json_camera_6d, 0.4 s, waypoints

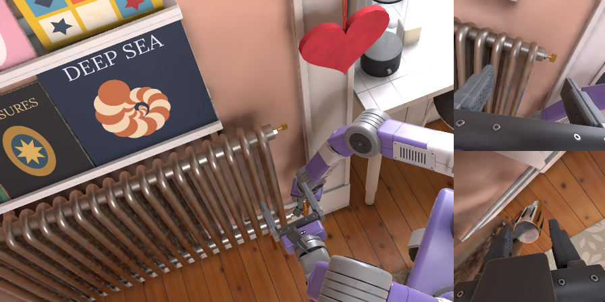R 259 157 1718, 5 35 94, 97 19 -13, 54. L 137 112 1198, -31 -75 59, 90 -43 -7, 94. Camera 1972, -18 -49 -85
{"right": {"position": [0.259, 0.157, 1.718], "rotation": [0.226, -0.917, 0.330, 0.973, 0.194, -0.127], "gripper": 0.054}, "left": {"position": [0.137, 0.112, 1.198], "rotation": [-0.304, -0.510, -0.805, 0.900, -0.430, -0.068], "gripper": 0.094}}

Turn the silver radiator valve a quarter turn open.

{"right": {"position": [0.260, 0.165, 1.740], "rotation": [0.222, -0.913, 0.341, 0.974, 0.192, -0.119], "gripper": 0.054}, "left": {"position": [0.137, 0.112, 1.198], "rotation": [-0.303, -0.510, -0.805, 0.901, -0.429, -0.068], "gripper": 0.094}}
